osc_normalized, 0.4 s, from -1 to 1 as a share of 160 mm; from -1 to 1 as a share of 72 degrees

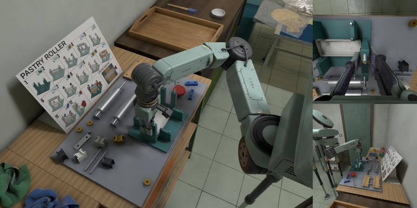R 598 9 116, 0 0 -100, 0 100 0, 23. Camera 345 428 845, 29 -56 -77, -88 -47 0

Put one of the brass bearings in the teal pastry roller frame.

[0.003, -0.001, -0.189, -0.002, 0.003, -0.001, 0.77]
